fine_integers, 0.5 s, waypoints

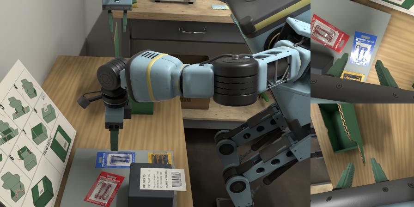R 614 -154 948, -3 20 -98, 100 2 -3, 40. L 579 366 818, 1 1 -100, 5 -100 -1, 66. Base. Camera 496 1166 1450, -3 -84 -54, -100 0 5
61440,-15423,94755,-20803,-21192,-1860,3990,57887,36580,81782,-31352,-734,-170,6612,0,0,0

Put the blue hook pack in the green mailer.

61355,-15365,94779,-20804,-21190,-1859,3990,57701,36567,75549,-31349,-614,-148,6612,0,4,0
